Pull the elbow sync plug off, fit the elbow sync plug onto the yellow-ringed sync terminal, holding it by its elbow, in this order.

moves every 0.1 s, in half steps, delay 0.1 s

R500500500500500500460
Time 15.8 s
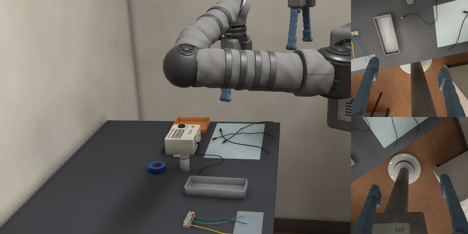C520 R595586640500600500558500582124e652540698 L537609591500600500558500582124e499567520

R486514501500498502460
R464536502502498504460
R438562505504494508500
R420582506507492516460
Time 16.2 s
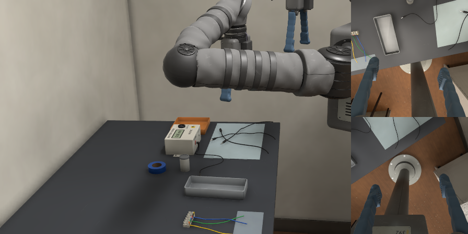C520 R592589640499600500557500582113e651541698 L537609591500600500558500582124e499567520

R408594507511488523460
R402600507511486525460
R396602507511484527464
R395604509511484529500
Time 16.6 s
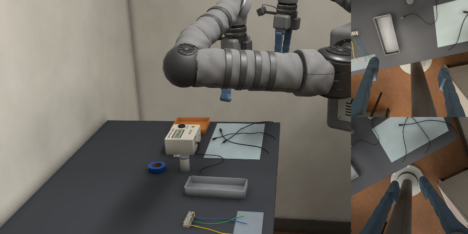C520 R575606641487599506551502586030e640550698 L537609591500600500558500582124e499567520

R395604509513484529500
R395604509513486529500e454572500
R394604507513484529500
R393606509511484529500
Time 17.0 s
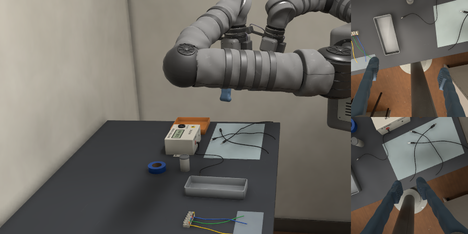C520 R560621643474596510544503590030e635557698 L537609591500600500558500582124e499567520

R393604509511484529500
R395604509513484529500
R395604509513484529500
R395604509513486529500
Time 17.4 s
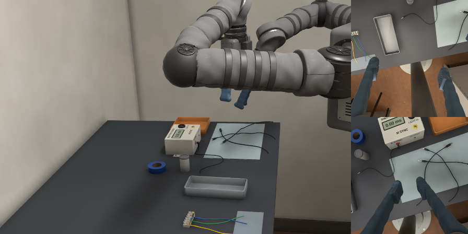C520 R543637644459590513535503593030e627569697 L537609591500600500558500582124e499567520

R397606509511486529500e469594482
R399606511511484529500e473600481
R405604511511486527500e479600479
R415600512511486523500e481594475
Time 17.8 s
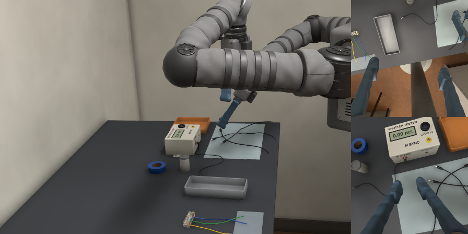C520 R527654646446583514527502596030e622583694 L537609591500600500558500582124e499567520

R429590512509490518500
R443576511
R461554510
hold
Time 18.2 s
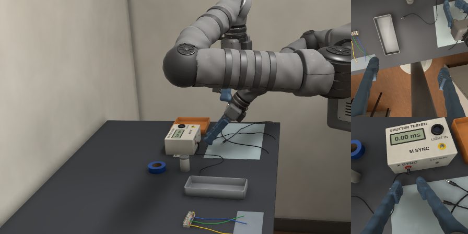C520 R515669647438577514522500598030e618598689 L537609591500600500558500582124e499567520

R490514503
hold
hold
hold
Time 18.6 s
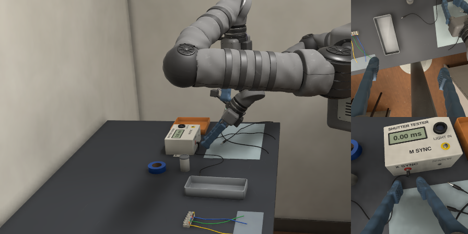C520 R513671648437577514522500598030e618599688 L537609591500600500558500582124e499567520

R498500500
R488504503
R478508507
R474510509
R476510509
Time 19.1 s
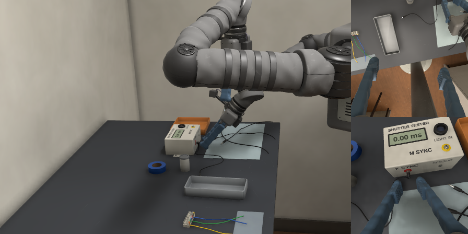C520 R511672648437577515522500598030e616600687 L537609591500600500558500582124e499567520

R482508505
R486506503
hold
hold
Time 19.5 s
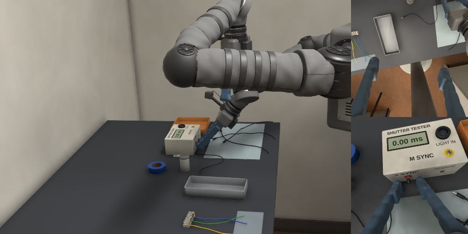C520 R508673649437577514522500598030e615601686 L537609591500600500558500582124e499567520

hold
hold
R500500500500500500470
hold
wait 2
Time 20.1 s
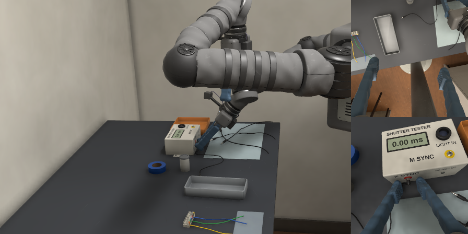C520 R508673649437577515522500598030e615601686 L537609591500600500558500582124e499567520

hold
hold
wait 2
R504500498
R510500499
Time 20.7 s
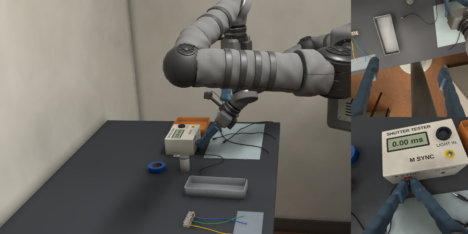C520 R508673649437577514522500598006e615601686 L537609591500600500558500582124e499567520

R516500497
R518500495
R516500497
hold
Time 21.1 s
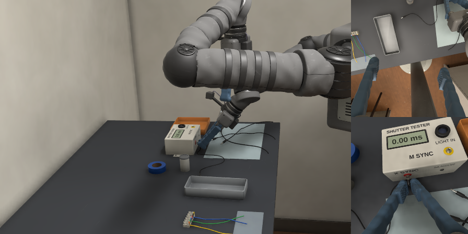C520 R510673649437576515522500598006e616601687 L537609591500600500558500582124e499567520

hold
hold
R502486502488504501500
R502472504478508503500
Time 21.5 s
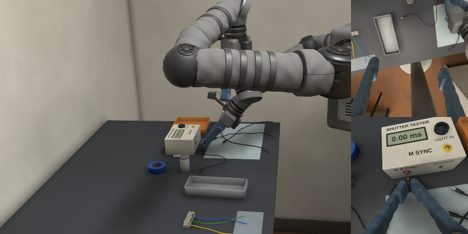C520 R511672649437577514523501597006e617601688 L537609591500600500558500582124e499567520

R504456506466510504500
R504446506458512506500
R504436508452514506500
R503430514450516504500
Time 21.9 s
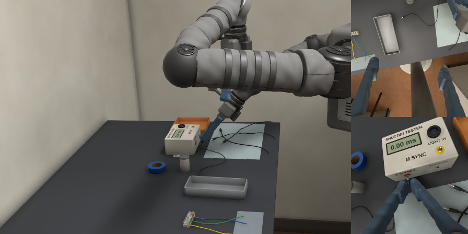C520 R512666649436577504528518594006e621601691 L537609591500600500558500582124e499567520

R495430526450516504500
R488436535448520501500
R488456531438542497500
R493476520426566490500
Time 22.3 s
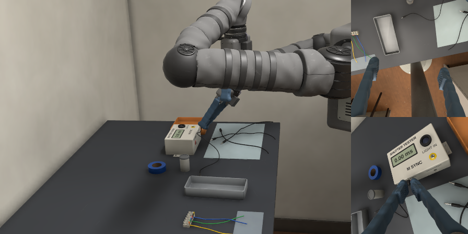C520 R511655653435575489537544582006e628601695 L537609591500600500558500582124e499567520

R498490508419586486500e511556487
R498496504415596482500e507564482
R500500500415600482500
R500500500413602482500
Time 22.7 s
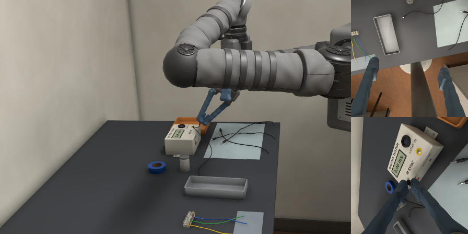C520 R510653655435575485569566531006e631608694 L537609591500600500558500582124e499567520

R500502500413602482500
R498500504415598482500
R487498521425574484500
R474496543435548487500
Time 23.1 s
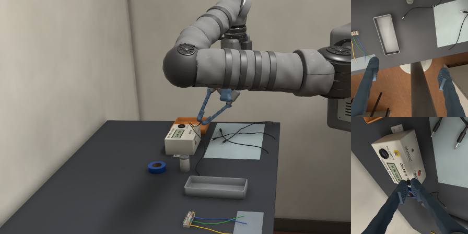C520 R510653656435574484571553454006e631619689 L537609591500600500558500582124e499567520

R465496556444528491500
R463496558448518491500
R467500552450516492500
R472504545450514492500
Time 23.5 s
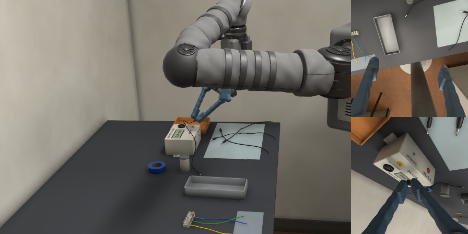C520 R505653664436572473567533433006e629620688 L537609591500600500558500582124e499567520

R478514533450514490500
R487522521453514488500
R493524512462510490500
R496522504472508493500
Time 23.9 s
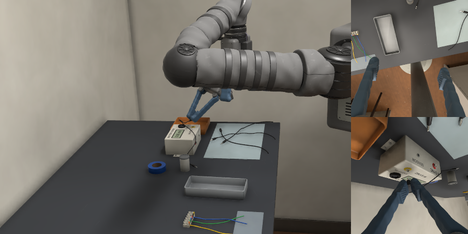C520 R502655669438567458562509422006e625621684 L537609591500600500558500582124e499567520

R498516502
hold
hold
hold
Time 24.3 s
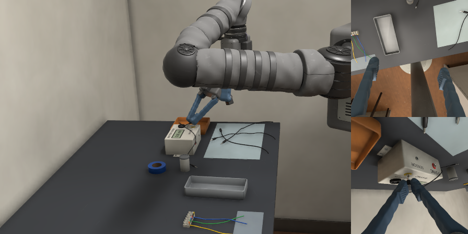C520 R501658669439564454561501420006e623622682 L537609591500600500558500582124e499567520

hold
hold
hold
hold
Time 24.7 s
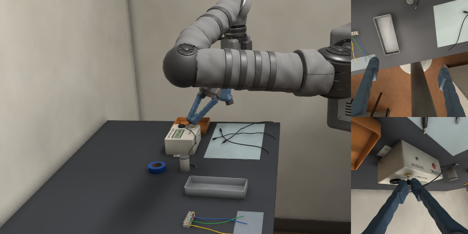C520 R501658669439564454560501420006e623622682 L537609591500600500558500582124e499567520

R500502500
R502504500
R502506500
hold
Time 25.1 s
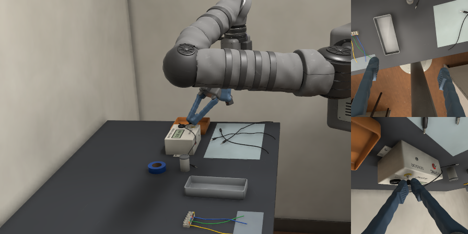C520 R501658669439564454560501420006e623622682 L537609591500600500558500582124e499567520

R500504500
R500504500
R500506498
R500506500
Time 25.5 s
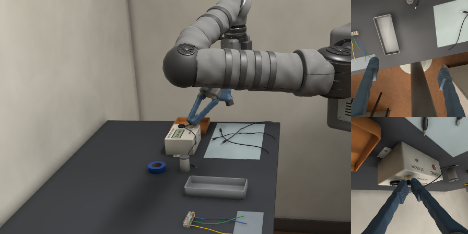C520 R501659669439564454560501420006e623622682 L537609591500600500558500582124e499567520

R500508500
R500508500
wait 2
R500512500
R500516500
R500520500
R500524500500500498500
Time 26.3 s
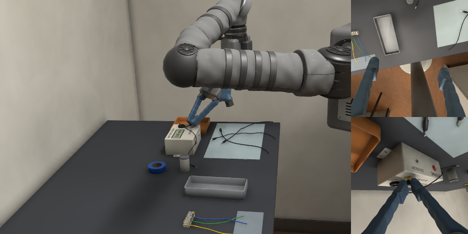C520 R501659669438564454561501420006e623622682 L537609591500600500558500582124e499567520

hold
hold
hold
R500514500500500498516e498508492
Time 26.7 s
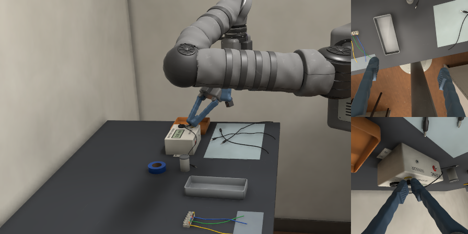C520 R501659669438564454561501420006e623623682 L537609591500600500558500582124e499567520

R500506500
R500504500
hold
hold
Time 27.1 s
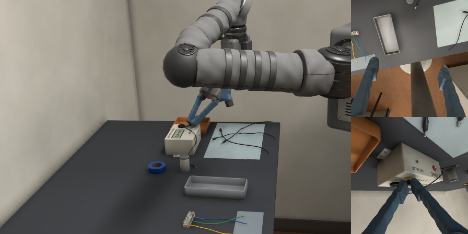C520 R501660669439564454561500420010e623623681 L537609591500600500558500582124e499567520

R500498500
hold
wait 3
R506482504
R511464511
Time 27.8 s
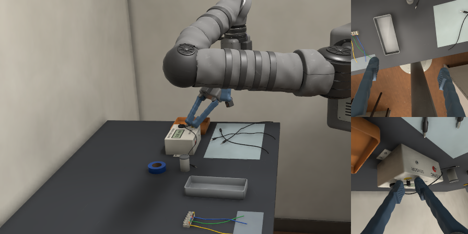C520 R502660669439564454561500420022e623623682 L537609591500600500558500582124e499567520

R525442519
R539428530
R558420543
R573420554
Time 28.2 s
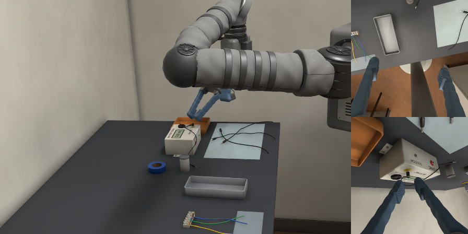C520 R505652672439564454560500420022e626621685 L537609591500600500558500582124e499567520

R577426556
R570436552
R548456534
hold
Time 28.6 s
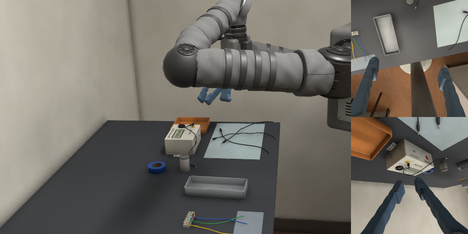C520 R516640680439564454560500420022e636616693 L537609591500600500558500582124e499567520

hold
R502498502
hold
hold
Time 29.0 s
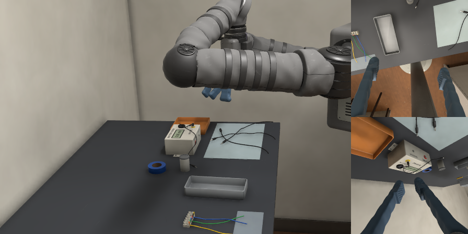C520 R519637682439564454560500420022e639615695 L537609591500600500558500582124e499567520

R500500500
hold
hold
hold
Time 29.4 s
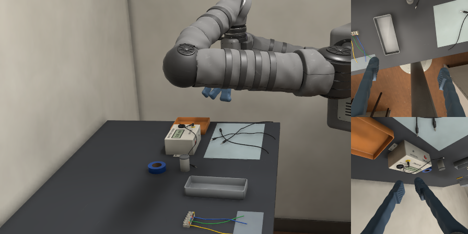C520 R519637683439564454561500420022e638615695 L537609591500600500558500582124e499567520

hold
hold
hold
hold
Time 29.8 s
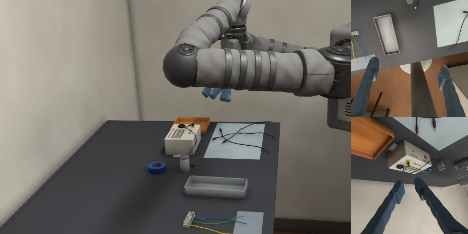C520 R519637683439564454561500420022e638615695 L537609591500600500558500582124e499567520

done
